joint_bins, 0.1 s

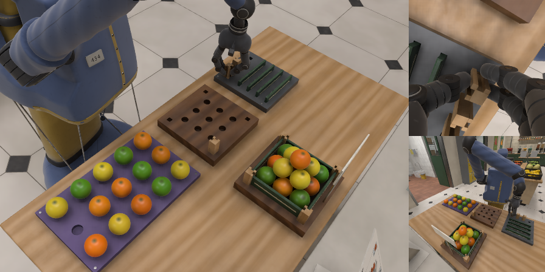R joints 136 0 -111 111 -50 38 14, 533 219 46, -5 2 -100, -98 -22 5, 13, tips 0 -19 175, 15 14 176, -15 19 178. Torso joints 390. Base. Camera 914 -778 945, -26 58 -77, 87 49 8

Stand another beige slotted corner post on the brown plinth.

128 128 128 127 128 129 128 0 128 128 128 128 128 128 128 127 128 128 128 128 128
